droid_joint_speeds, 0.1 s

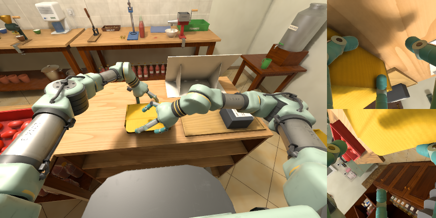R joints 73 38 -79 129 -128 60 60, 414 31 1001, 17 74 -66, -92 -12 -37, 104, tips 0 -60 147, 51 31 147, -52 30 146. L joints 85 10 -103 42 -77 76 -1, 650 17 898, -2 -47 -88, 100 -5 0, 74, tips 0 45 147, 39 -22 147, -39 -22 146. Torso joints 379. Base. Camera 106 -8 1414, 68 -6 -73, -9 -100 0

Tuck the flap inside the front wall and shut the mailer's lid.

[-0.06, -0.03, 0.03, -0.27, 0.24, -0.11, -0.19, 0.27, 0.000, 0.000, 0.000, 0.000, 0.000, 0.000, 0.000, 0.000, 0.000, 0.00, 0.00, 0.00, 0.00, 0.00, 0.00, 0.00, 0.47, 0.000, 0.000, 0.000, 0.000, 0.000, 0.000, 0.000, 0.000, 0.000, 0.000, 0.000, 0.000, 0.00]
